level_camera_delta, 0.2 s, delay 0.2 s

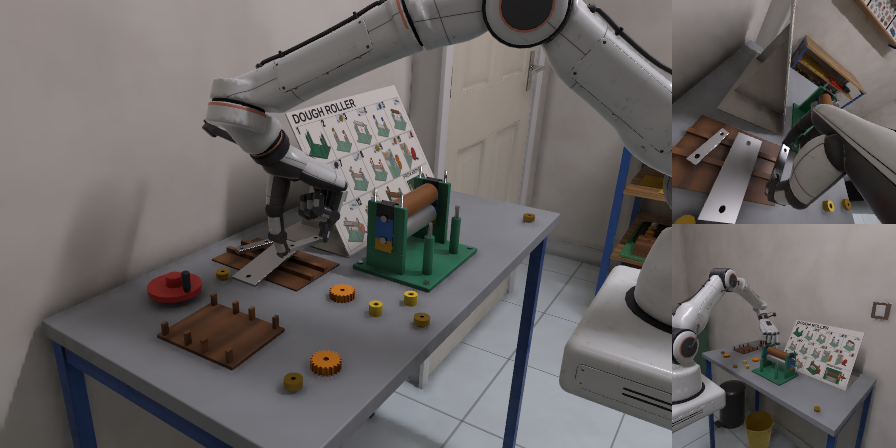R -55 426 971, 0 100 0, 75 0 66, 47, tips 21 19 176, 22 111 178, 9 64 89, -14 61 80, -31 59 73. Base. Camera 496, 0 38 93, 100 -1 0

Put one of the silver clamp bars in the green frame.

R532446490499534498485t501514499i501487499m500500500r500500500l501500500 B500500500
